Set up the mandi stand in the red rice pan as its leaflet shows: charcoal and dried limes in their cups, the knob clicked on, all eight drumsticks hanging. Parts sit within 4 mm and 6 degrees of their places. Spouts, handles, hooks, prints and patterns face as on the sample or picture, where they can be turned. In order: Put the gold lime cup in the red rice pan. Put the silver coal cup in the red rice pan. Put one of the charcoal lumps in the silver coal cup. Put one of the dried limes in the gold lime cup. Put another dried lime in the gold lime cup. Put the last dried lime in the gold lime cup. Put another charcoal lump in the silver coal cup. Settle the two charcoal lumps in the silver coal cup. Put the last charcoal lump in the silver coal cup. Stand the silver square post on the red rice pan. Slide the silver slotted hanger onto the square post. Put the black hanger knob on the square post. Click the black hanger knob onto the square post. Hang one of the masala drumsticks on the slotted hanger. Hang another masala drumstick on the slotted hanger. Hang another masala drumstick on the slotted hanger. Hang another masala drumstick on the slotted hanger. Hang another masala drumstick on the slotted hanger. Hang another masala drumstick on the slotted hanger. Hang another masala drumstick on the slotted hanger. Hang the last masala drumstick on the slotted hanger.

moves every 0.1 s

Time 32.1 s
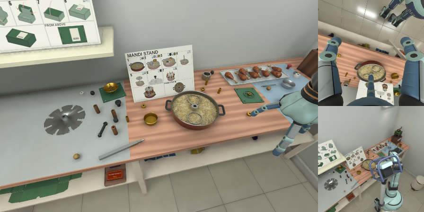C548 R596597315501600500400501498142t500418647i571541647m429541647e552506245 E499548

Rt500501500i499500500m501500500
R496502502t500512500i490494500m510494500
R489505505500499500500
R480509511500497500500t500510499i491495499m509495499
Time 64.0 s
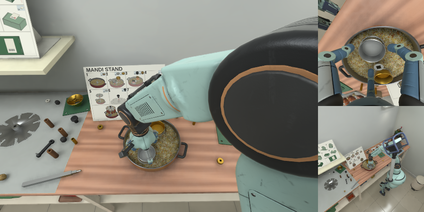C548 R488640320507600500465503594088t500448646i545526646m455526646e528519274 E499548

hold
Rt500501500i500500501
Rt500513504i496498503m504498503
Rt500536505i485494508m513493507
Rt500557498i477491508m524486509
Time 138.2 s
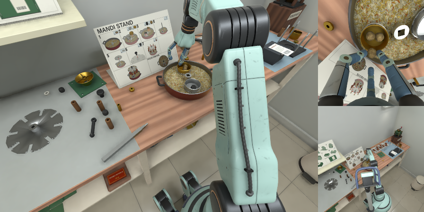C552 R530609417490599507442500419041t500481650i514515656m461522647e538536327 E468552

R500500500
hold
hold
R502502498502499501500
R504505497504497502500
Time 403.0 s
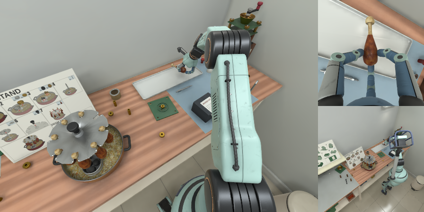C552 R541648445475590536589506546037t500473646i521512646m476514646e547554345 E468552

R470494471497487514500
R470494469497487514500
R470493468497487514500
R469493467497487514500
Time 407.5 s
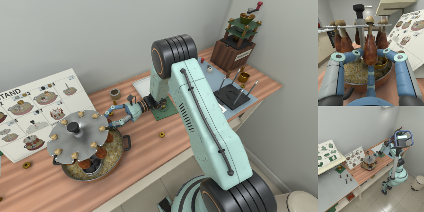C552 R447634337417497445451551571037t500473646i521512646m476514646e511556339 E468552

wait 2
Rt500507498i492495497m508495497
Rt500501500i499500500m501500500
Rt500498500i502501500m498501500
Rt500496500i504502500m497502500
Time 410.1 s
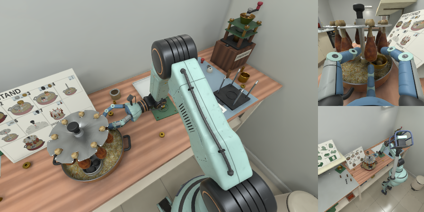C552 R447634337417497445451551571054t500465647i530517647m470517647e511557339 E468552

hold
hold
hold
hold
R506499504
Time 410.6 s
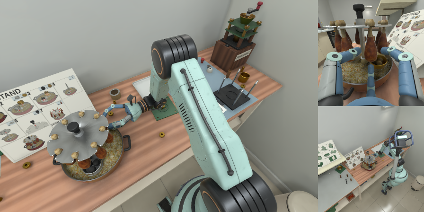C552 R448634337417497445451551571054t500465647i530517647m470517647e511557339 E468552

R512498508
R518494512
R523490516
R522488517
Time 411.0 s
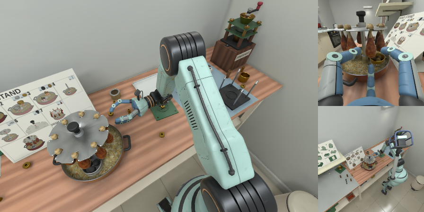C552 R456631343416497445452551571054t500465647i530517647m470517647e516555341 E468552

R518489517
R513492516
R510494514
R508496511
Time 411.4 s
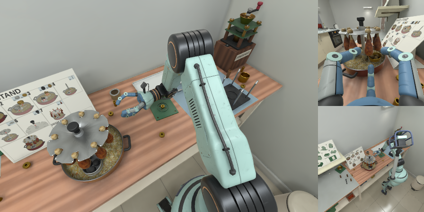C552 R462628350417497445452551571054t500465647i530517647m470517647e521554342 E468552

R505497507
R502499503
hold
hold
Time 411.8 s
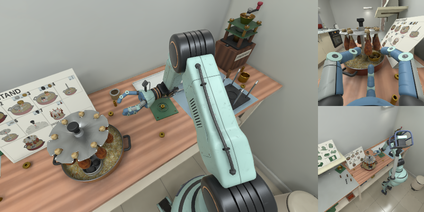C552 R463627351417497445451551571054t500465647i530517647m470517647e523554342 E468552

R500500500
hold
hold
hold
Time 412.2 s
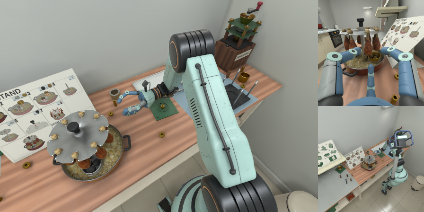C552 R463627351417497445451551571054t500465647i530517647m470517647e522554342 E468552

hold
hold
hold
hold
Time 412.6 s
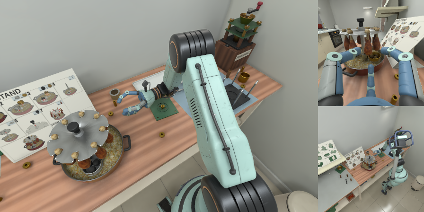C552 R463627351417497445451551571054t500465647i530517647m470517647e522554342 E468552

done
